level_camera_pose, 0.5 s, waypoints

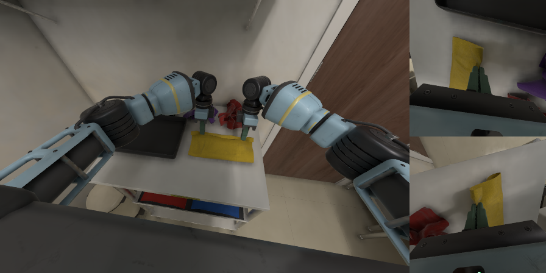R 166 446 378, -4 98 -20, -16 -20 -97, 2. L -10 448 413, -3 98 -21, 15 21 97, 2. Base. Head 8 50. Camera 518, 0 76 65, 100 0 0
R541612344496598480484480403002 L497612353497598479515521597002 B500500500 E500500

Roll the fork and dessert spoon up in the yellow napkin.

R542616348497598481484481403000 L498616358497598480515520597000
